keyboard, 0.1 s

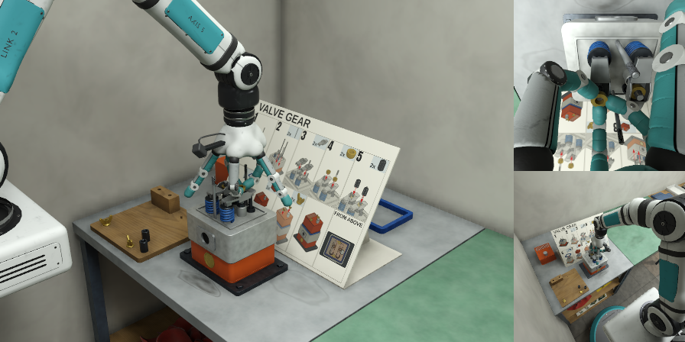R -40 576 1145, 0 100 0, 21 0 98, 14, tips 0 -15 132, 99 -32 140, 10 12 132, -8 12 132, -99 -32 140. Base. Camera 755, -1 42 91, 100 1 0

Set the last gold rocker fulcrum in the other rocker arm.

> x14 ring -1 1 1
